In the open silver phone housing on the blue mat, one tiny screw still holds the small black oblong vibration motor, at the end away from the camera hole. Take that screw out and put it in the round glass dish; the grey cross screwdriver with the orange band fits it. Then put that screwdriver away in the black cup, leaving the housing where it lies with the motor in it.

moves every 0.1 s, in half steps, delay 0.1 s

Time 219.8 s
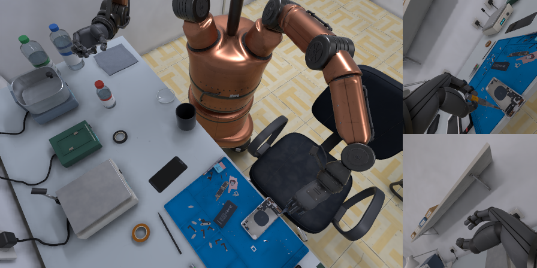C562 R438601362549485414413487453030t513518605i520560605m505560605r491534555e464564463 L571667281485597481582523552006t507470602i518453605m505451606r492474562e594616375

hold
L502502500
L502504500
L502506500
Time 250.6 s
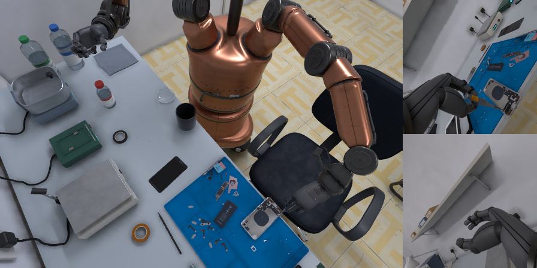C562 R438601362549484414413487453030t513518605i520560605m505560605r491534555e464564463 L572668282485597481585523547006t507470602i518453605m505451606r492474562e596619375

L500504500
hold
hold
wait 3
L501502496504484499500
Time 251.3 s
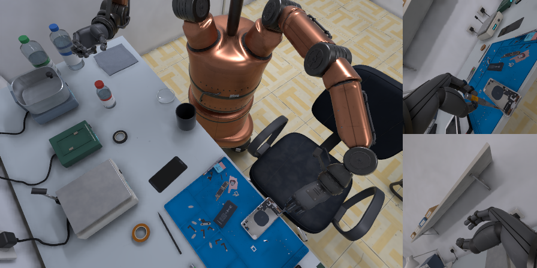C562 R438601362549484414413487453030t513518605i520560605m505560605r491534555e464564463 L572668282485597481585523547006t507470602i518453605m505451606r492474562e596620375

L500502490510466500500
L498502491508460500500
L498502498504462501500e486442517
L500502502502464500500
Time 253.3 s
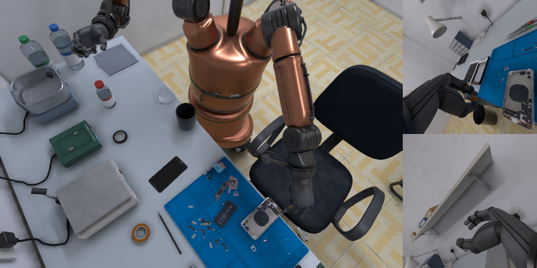C562 R438601362549484414413487453030t513518605i520560605m505560605r491534555e464563463 L572668281508598481487520597005t507470602i518453605m505451606r492474562e557600385

L496502499500462498500
L494502501500460500500
L494502499500458500500
L496502499500456500500
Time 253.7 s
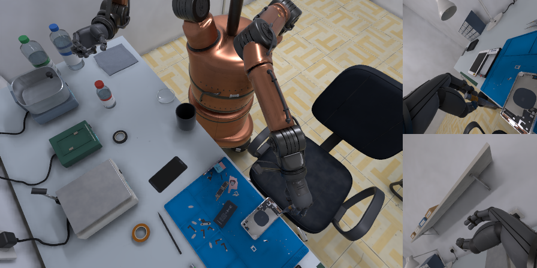C562 R438601362549484414413487453030t513518605i520560605m505560605r491534555e464563463 L572668281513598484460520590005t507470602i518453605m505451606r492474562e543613386

L496502499500454500500
L498502500500454500500
L498502502498452500500
L500504510492450500500
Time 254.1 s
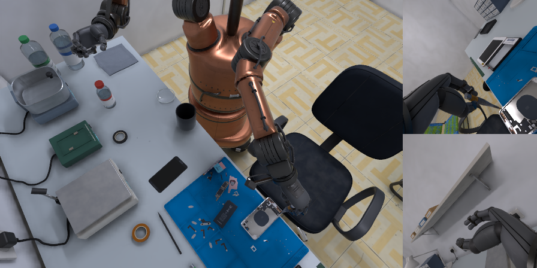C562 R438601362549484414413487453030t513518605i520560605m505560605r491534555e464563463 L571668280517598489432520571005t507470602i518453605m505451606r492474562e542626382

L501504515487454503500
L500502510489472504500
L501502504496490501500
hold
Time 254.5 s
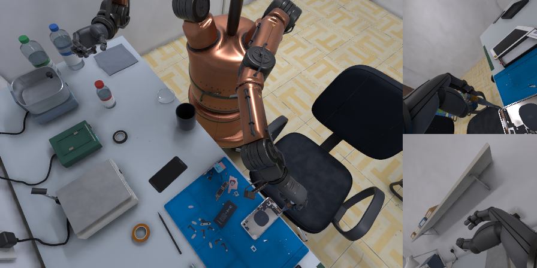C562 R438601362549484414413487453030t513518605i520560605m505560605r491534555e464563463 L571668282520597487416524549005t507470602i518453605m505451606r492474562e547632379

hold
L500498498
L500494498502506500500
L500492492506530499500
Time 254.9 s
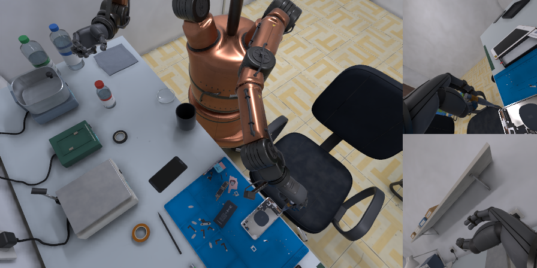C562 R438601362549484414413487453030t513518605i520560605m505560605r491534555e464564463 L571668282520597487416524549006t507470602i518453605m505451606r492474562e547632379

L499494487513556499500e461472526
L500494490511570496500e465452527
L503496495505574497500e482424527
L504498501500574498500
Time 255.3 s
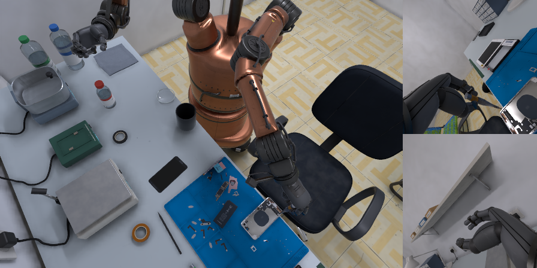C562 R438601362549484414413487453030t513518605i520560605m505560605r491534555e464564463 L571667280515598487444520580006t507470602i518453605m505451606r492474562e541625383

L503500503500570500500
L503500503500566500500
L504500501500566500500
L502498500500568500500e645446485
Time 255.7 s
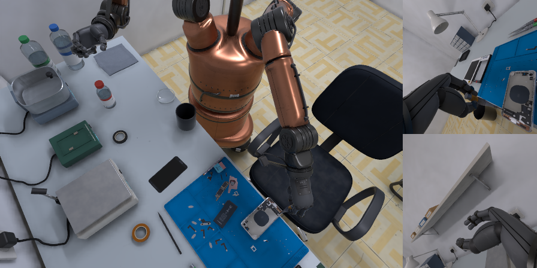C562 R438601362549484414413487453030t513518605i520560605m505560605r491534555e464564463 L571668281507598482490519598006t507470602i518453605m505451606r492474562e552603385

L502494500500570500500
L502494498500574500500
L505494497498584500500
L506498499498586502500
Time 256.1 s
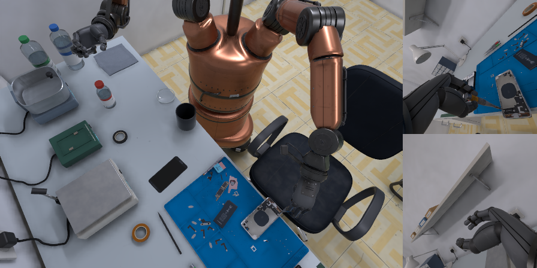C562 R438601362549484414413487453030t513518605i520560605m505560605r491534555e464563463 L571667281497598480541519589006t507470602i518453605m505451606r492474562e581597382

L509502506496580501500
L506504510492572500500
L504502509492554500500
L505504505498526500500
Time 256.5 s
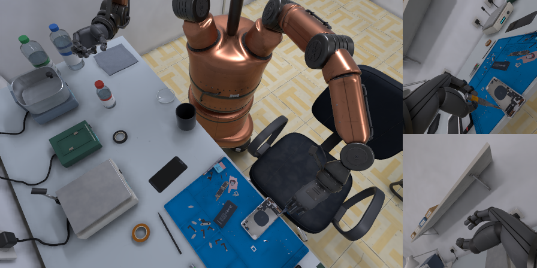C562 R438601362549485414413487453030t513518605i520560605m505560605r491534555e464563462 L571667281486597480582523552006t507470602i518453605m505451606r492474562e593613376

L502502502
L500500502
L500500502500500500500
hold
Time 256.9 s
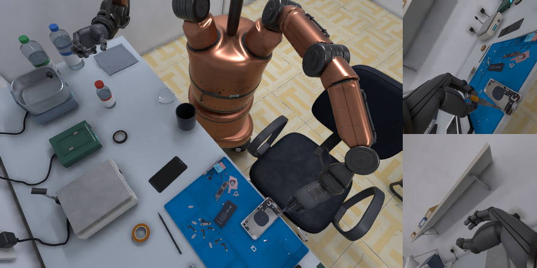C562 R438601362549484414413487453030t513518605i520560605m505560605r491534555e464563463 L572667282485597481586522547006t507470602i518453605m505451606r492474562e594619374

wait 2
L500500502
L500502502498502498500
L500502500
hold
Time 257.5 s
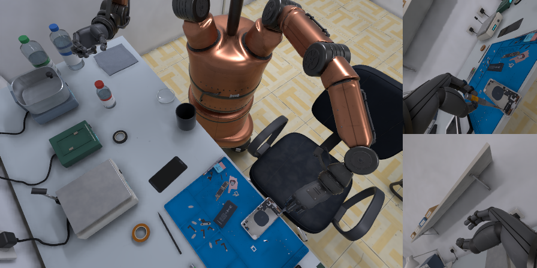C562 R438601362549484414413487453030t513518605i520560605m505560605r491534555e464563463 L572668282486597480586522546006t507470602i518453605m505451606r492474562e594618375

L502502500
L502504502
hold
L500502500
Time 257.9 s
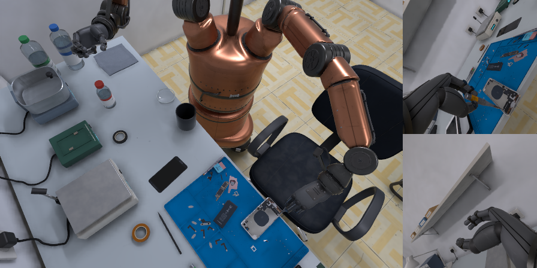C562 R438601362549484414413487453030t513518605i520560605m505560605r491534555e464563462 L572668282486597480586522545006t507470602i518453605m505451606r492474562e594619375

hold
hold
hold
L500496500
L500492500
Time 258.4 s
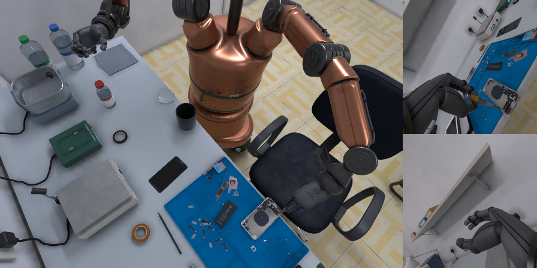C562 R438601362549484414413487453030t513518605i520560605m505560605r491534555e464563462 L572668282486597480586522545006t507470602i518453605m505451606r492474562e594619375

hold
L500498500
hold
hold
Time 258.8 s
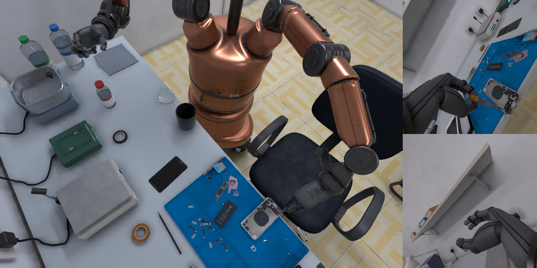C562 R438601362549484414413487453030t513518605i520560605m505560605r491534555e464563462 L572668282486597480586522546006t507470602i518453605m505451606r492474562e594619375

L500502500
L500504500
hold
hold
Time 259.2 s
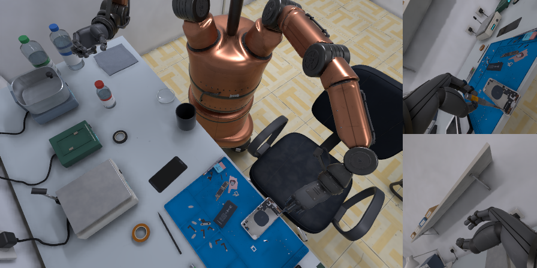C562 R438601362549484414413487453030t513518605i520560605m505560605r491534555e464563462 L572668282486597480586522545006t507470602i518453605m505451606r492474562e594619374

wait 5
L500502500
hold
hold
L500498500
L500494500
hold
L498498500
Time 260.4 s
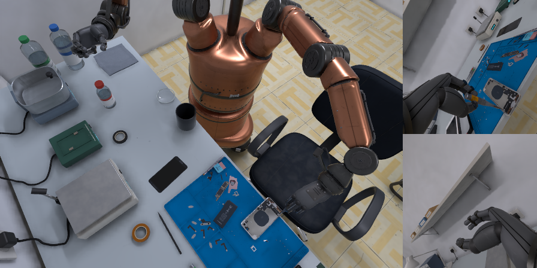C562 R438601362549485414413487453030t513518605i520560605m505560605r491534555e464563462 L572668282486597480586522546006t507470602i518453605m505451606r492474562e594619374

hold
L500500500
L500502500
L500504502
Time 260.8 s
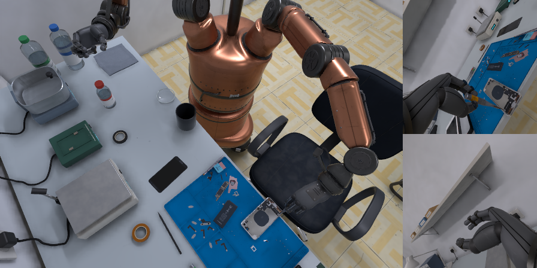C562 R438601362549484414413487453030t513518605i520560605m505560605r491534555e464563463 L572668282486597480586522546006t507470602i518453605m505451606r492474562e594619374

L500504502
hold
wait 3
L502498500
L502494500
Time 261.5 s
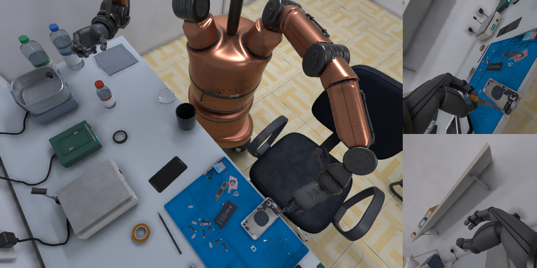C562 R438601362549484414413487453030t513518605i520560605m505560605r491534555e464563462 L571668282486597480586522545006t507470602i518453605m505451606r492474562e594619374

hold
L500498500
hold
L500500500
L500502500
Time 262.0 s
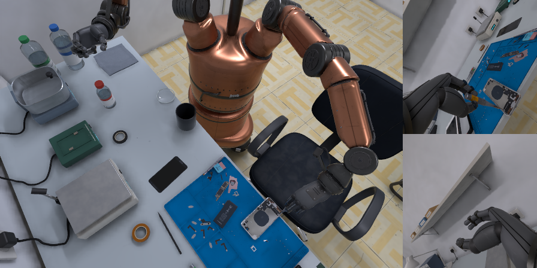C562 R438601362549484414413487453030t513518605i520560605m505560605r491534555e464563463 L572668282486597480586522546006t507470602i518453605m505451606r492474562e594619374

L500504500
hold
hold
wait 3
L499502496506482499500
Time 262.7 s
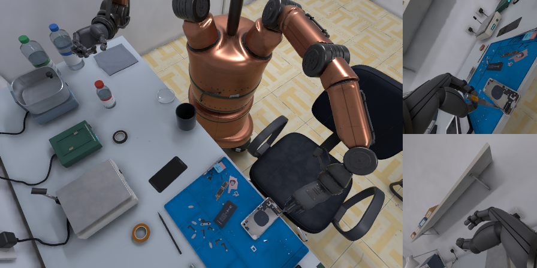C562 R438601362549484414413487453030t513518605i520560605m505560605r491534555e464563462 L572668282486597480586522545006t507470602i518453605m505451606r492474562e594619374

L498502489510464500500
L496502491508458500500
L499502496504458501500
L500502500502460500500e479444520
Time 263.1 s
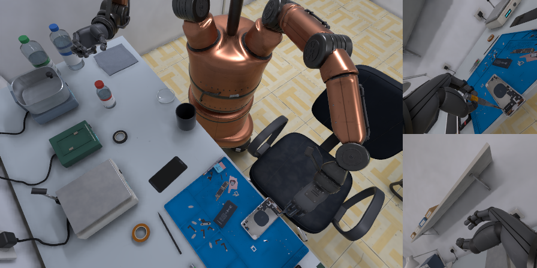C562 R438601362549484414413487453030t513518605i520560605m505560605r491534555e464563462 L571668280490598482572519566005t507470602i518453605m505451606r492474562e592612376

L500502502500466500500
L498502500500478500500
L500502500
hold
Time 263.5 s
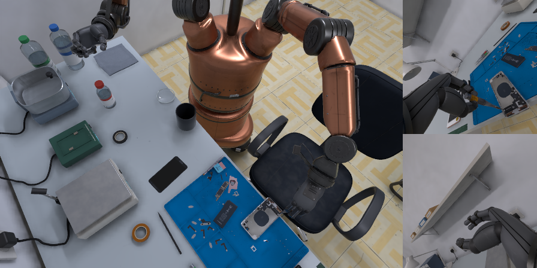C562 R437601362549484414413487453030t513518605i520560605m505560605r491534555e463563462 L571668280494598481557519580005t507470602i518453605m505451606r492474562e589603379

hold
L500502500500488498500
L498502500500476498500
L496500501500474500500
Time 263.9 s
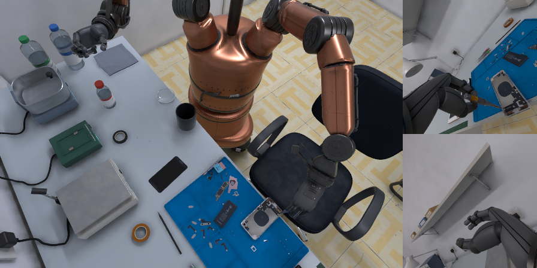C562 R438601362549484414413487453030t513518605i520560605m505560605r491534555e463563462 L572668280496598481552519583005t507470602i518453605m505451606r492474562e588602380

L498500502500472500500
L500502500500472500500
L498502500500474500500
L498502500500474500500
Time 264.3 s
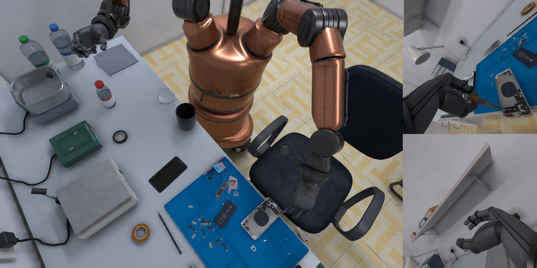C562 R438601362549484414413487453030t513518605i520560605m505560605r491534555e464563462 L571668280499598480534519592005t507470602i518453605m505451606r492474562e582598382

L498502500500474500500
L498502502500484500500
hold
L502500500
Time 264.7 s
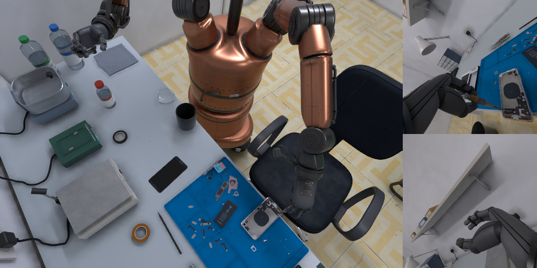C562 R437601362549484414413487453030t513518605i520560605m505560605r491534555e464563462 L571668280502598480520519596005t507470602i518453605m505451606r492474562e575597383

hold
L498502500500498498500
L498502500500490498500
L498502500500480500500
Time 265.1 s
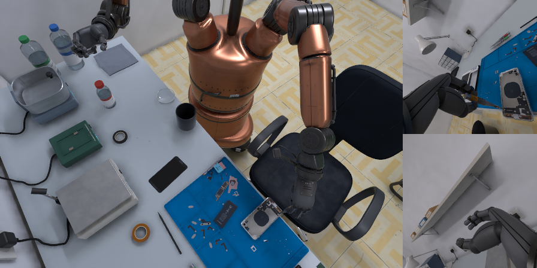C562 R438601362549484414413487453030t513518605i520560605m505560605r491534555e464563462 L571668280503598480519519596005t507470602i518453605m505451606r492474562e574597383

L500502500500474500500
L498502502500474500500
L498502502500472500500
L498502500500472500500
